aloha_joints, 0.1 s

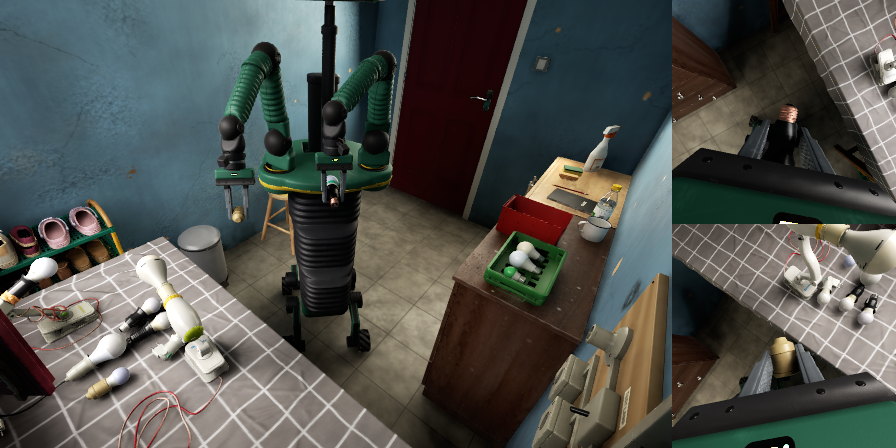R joints 46 2 23 123 12 36 -30, 443 -320 334, 35 0 -94, -1 -100 0, 36. L joints -7 11 31 104 -14 59 43, 421 -22 372, 18 0 -98, 0 -100 0, 45. Torso joints 640. Base. Camera 1355 -161 928, -81 13 -57, 13 99 4
[-0.122, 0.189, 0.545, 1.816, -0.236, 1.032, 0.756, 0.41, 0.801, 0.034, 0.409, 2.155, 0.203, 0.636, -0.531, 0.32, 0.640, 0.000, 0.000, 0.000]

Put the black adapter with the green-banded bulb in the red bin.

[-0.103, 0.176, 0.540, 1.830, -0.219, 1.024, 0.728, 0.32, 0.789, 0.024, 0.419, 2.160, 0.188, 0.636, -0.499, 0.24, 0.640, 0.006, 0.016, 0.034]
